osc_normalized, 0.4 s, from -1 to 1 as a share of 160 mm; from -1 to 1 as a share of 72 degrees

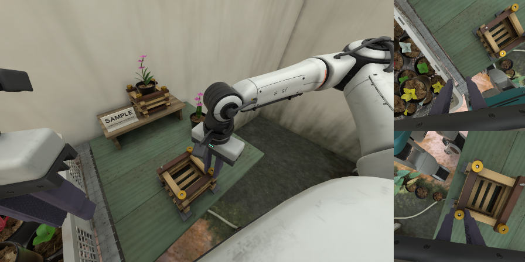R 324 -184 912, 0 0 -100, 92 40 0, 24. L 300 120 1049, 0 0 -100, -24 -97 0, 35. Base. Camera 144 -37 1303, 65 -33 -68, -45 -89 0

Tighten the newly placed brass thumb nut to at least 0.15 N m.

[-0.003, 0.004, -0.001, 0.005, 0.002, -0.719, 1.00, 0.000, 0.000, 0.000, 0.000, 0.000, 0.000, 0.46, 0.000, 0.000, 0.000]
